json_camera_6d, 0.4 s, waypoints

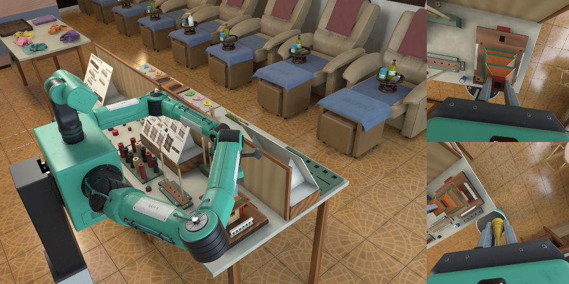R 67 166 1303, 7 82 57, 27 54 -80, 25. L 41 137 1635, 6 82 57, 60 43 -68, 27. Base. Camera 2166, -7 -82 -57
{"right": {"position": [0.067, 0.166, 1.303], "rotation": [0.959, -0.213, 0.187, 0.275, 0.535, -0.799], "gripper": 0.025}, "left": {"position": [0.041, 0.137, 1.635], "rotation": [0.798, -0.385, 0.464, 0.600, 0.428, -0.676], "gripper": 0.027}, "base": [0.000, 0.000, 0.000]}

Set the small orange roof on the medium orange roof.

{"right": {"position": [0.066, 0.167, 1.303], "rotation": [0.959, -0.214, 0.186, 0.275, 0.534, -0.800], "gripper": 0.019}, "left": {"position": [0.043, 0.162, 1.651], "rotation": [0.797, -0.386, 0.464, 0.600, 0.427, -0.677], "gripper": 0.017}, "base": [0.000, 0.000, 0.000]}
